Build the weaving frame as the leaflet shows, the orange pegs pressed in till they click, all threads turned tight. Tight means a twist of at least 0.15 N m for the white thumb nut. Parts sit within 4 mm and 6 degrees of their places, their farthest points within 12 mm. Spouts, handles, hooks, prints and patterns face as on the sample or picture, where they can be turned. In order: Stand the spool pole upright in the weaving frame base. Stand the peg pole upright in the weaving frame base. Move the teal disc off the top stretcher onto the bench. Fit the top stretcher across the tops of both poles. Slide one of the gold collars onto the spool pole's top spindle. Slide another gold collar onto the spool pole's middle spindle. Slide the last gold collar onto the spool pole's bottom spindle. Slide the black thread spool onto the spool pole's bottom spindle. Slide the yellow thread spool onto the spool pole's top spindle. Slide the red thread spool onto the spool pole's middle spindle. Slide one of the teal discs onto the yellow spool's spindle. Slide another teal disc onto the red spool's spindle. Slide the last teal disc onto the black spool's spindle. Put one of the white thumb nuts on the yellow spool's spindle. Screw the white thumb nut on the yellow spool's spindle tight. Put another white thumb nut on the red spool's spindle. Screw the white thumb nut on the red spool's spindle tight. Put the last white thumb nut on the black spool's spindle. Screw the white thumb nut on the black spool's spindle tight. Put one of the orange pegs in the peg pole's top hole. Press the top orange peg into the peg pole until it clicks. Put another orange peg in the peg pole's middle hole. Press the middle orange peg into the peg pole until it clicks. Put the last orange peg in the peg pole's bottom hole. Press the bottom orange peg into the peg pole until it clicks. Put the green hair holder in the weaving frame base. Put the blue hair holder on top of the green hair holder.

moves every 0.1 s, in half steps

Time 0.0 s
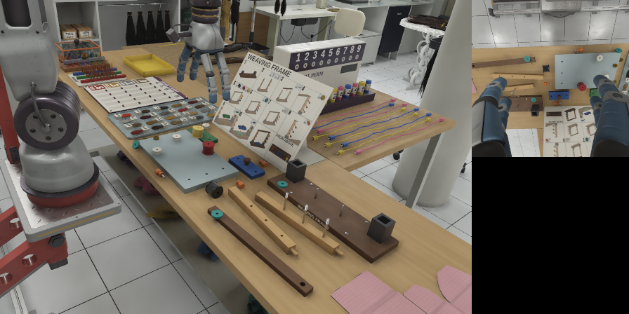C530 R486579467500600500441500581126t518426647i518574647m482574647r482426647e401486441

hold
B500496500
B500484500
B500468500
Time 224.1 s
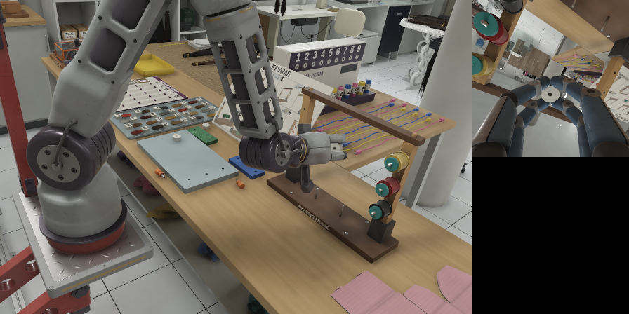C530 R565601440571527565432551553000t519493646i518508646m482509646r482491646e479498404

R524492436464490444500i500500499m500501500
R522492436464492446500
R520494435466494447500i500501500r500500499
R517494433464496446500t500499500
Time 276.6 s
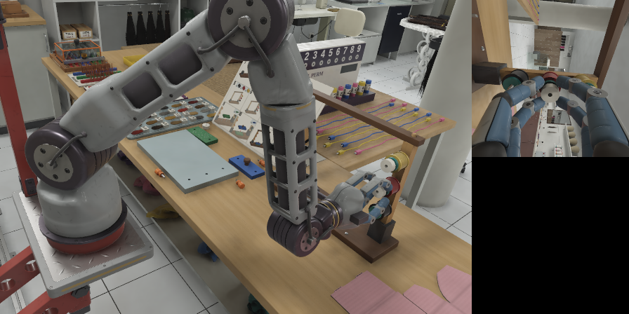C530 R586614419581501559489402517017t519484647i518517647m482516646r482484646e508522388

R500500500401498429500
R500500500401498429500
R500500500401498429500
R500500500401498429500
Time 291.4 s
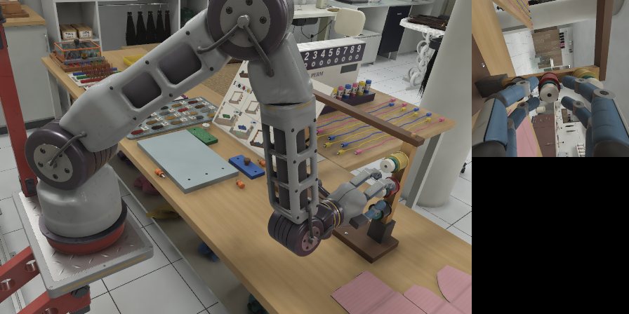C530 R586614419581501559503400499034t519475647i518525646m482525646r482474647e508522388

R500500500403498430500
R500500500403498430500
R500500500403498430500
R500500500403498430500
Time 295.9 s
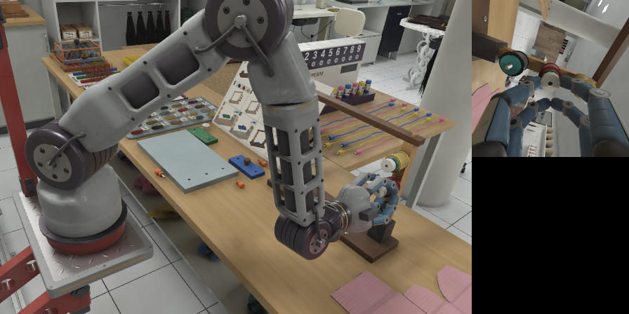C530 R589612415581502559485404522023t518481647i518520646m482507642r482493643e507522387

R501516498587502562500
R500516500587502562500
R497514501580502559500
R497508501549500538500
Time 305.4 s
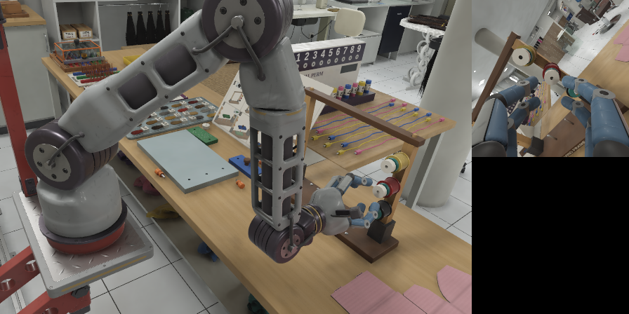C530 R577615416581501559534581452034t519475647i518525647m482525647r482475647e507522385

R500500500
hold
R499500502t500503500i500498500m500498500r500502500
R494500508497500503500t500505500i500495500m500495500r500505500
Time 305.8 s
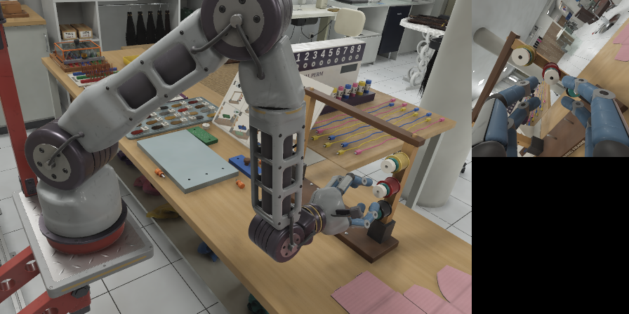C530 R577615416581502559534581451033t519475647i518525647m482525647r482476647e506521385

R486500518491500505500
R468500541481502514500t500510497i500486496m500487496r500514496
R450502564469502522500t500501500i500499500m500499500r500501500
R434502581460498525500i500501501
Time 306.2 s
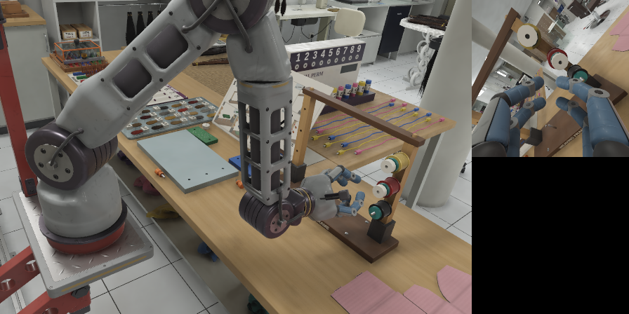C530 R570616425580518557526576440015t519484645i518515645m482515645r482485645e499512393

R429506590455494525500t500496501
R426508595456490523500
R430508597459486520500
R436510599463482517500
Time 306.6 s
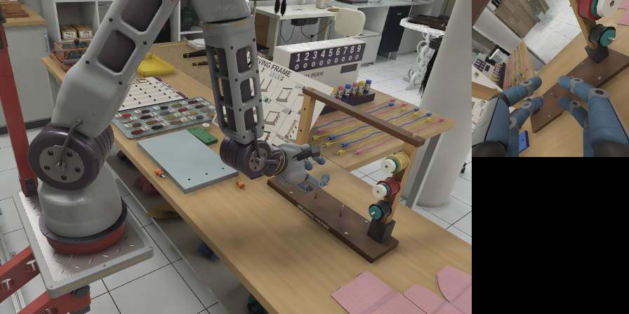C530 R555618444571548552520557420024t519480647i518520647m482520646r482480647e481498410

R438510600463478515500
R439512602465476516500
R440510603468476515500
R442512604471476514500
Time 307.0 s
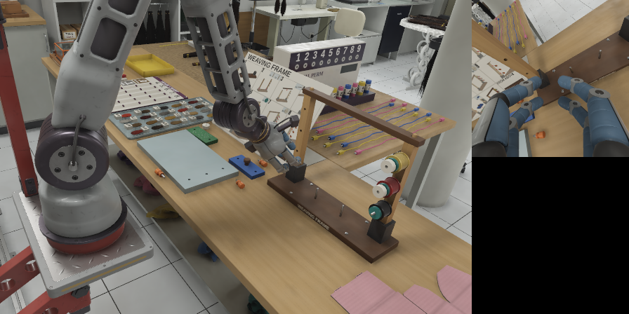C530 R541621466557568547529537412024t519480647i518520647m482520646r482480647e468493422

R444514605471476514500
R444516605473476513500
R446516601476478512500
R462512573483484510500
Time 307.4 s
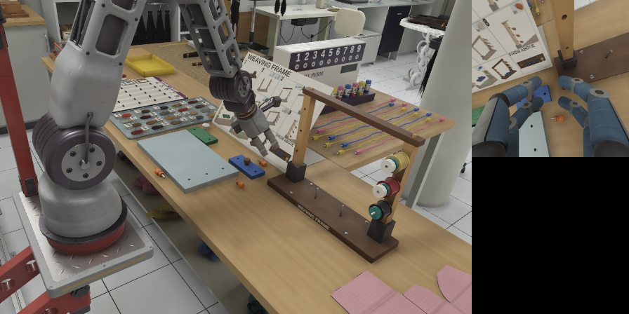C530 R529625487543581540542522412024t519480647i518520647m482520646r482480647e462494432

R477508545491490507500
R484506528494494504500
R484506528494494504500
R484506528494494504500
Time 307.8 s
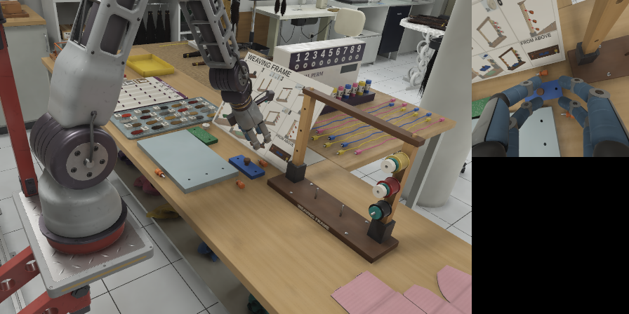C530 R525626495537585537546518413024t519480647i518520647m482520646r482480647e462495436

R486506529495494502500
R486506529495494502500
R474510548489492506500
R458516582481486509500
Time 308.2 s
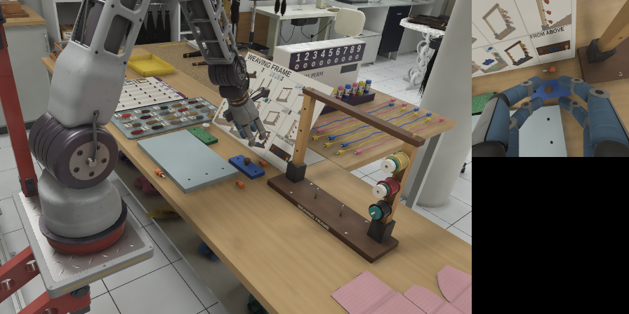C530 R521628503533588533550514414024t519480647i518520647m482520646r482480647e462496441

R446520605478482511500
R443522613477482510500
R443520613477484510500
R445522614478486512500
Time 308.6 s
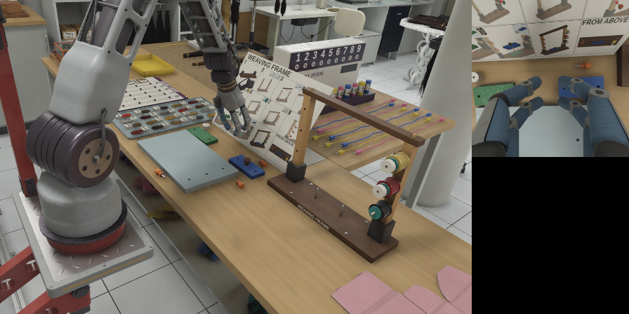C530 R509633526523595521560503420024t519480647i518520647m482520646r482480647e461503458

R446522612481488514500
R446526612483488515500
R446524612486488514500
R446526610485490515500
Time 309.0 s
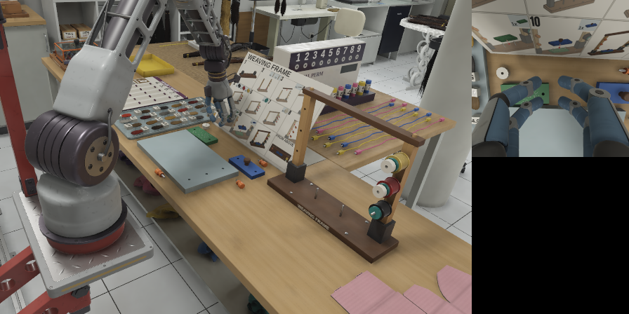C530 R497638549512599508566498425024t519480647i518520647m482520646r482480647e460516476

R448524606487490516500
R451526599491490516500
R462518577495492513500
R477512547497496507500
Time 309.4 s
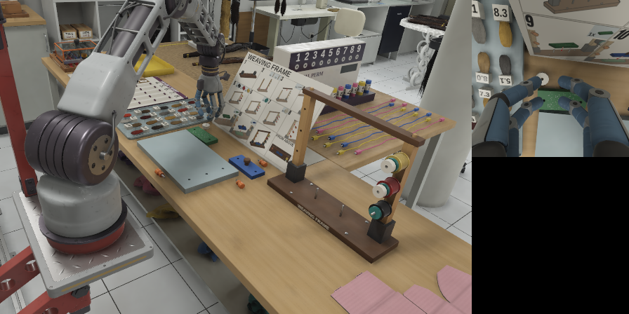C530 R486643570501600500572499430024t519480647i518520647m482520646r482480647e459533491

R490504520498498504500
hold
R501500503502500501500
hold
